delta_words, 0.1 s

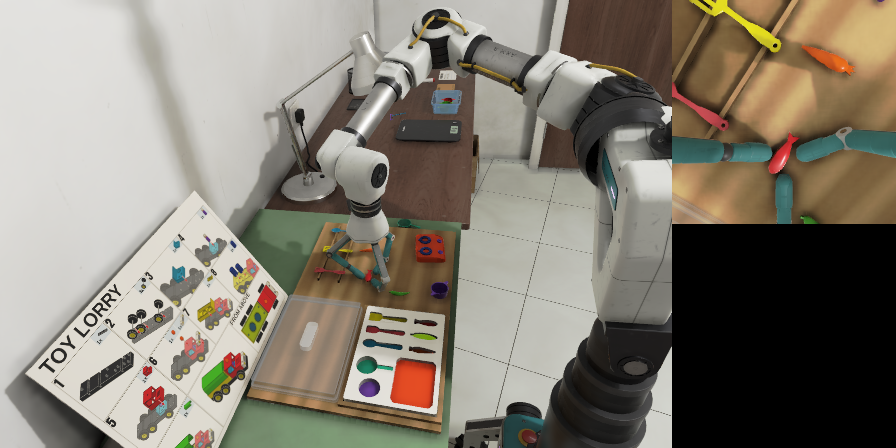R 12 707 744, 0 100 0, 99 0 -16, 25, tips 0 -19 167, 16 10 167, -16 9 167. Camera 699, -5 58 81, 100 9 0

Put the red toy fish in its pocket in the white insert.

R down 1 tipaway 0 close 9t500505500i496497500m504498500
